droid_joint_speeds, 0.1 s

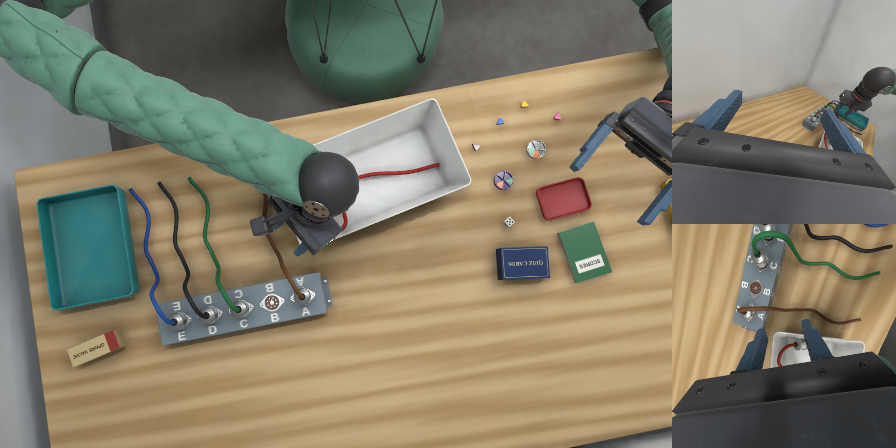R joints 128 61 -122 114 -95 96 116, 715 -442 181, 13 -38 -92, -94 -34 1, 48. L joints 57 27 -30 111 -110 52 1, 826 13 344, 51 -86 -7, -86 -51 3, 110. Torso joints 498. Camera 821 -398 1105, -11 4 -99, 34 94 0

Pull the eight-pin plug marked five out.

[-0.03, 0.15, 0.05, -0.10, -0.12, -0.22, -0.86, 0.59, 0.00, 0.00, 0.00, 0.00, 0.00, 0.00, 0.00, 0.00, 0.000]
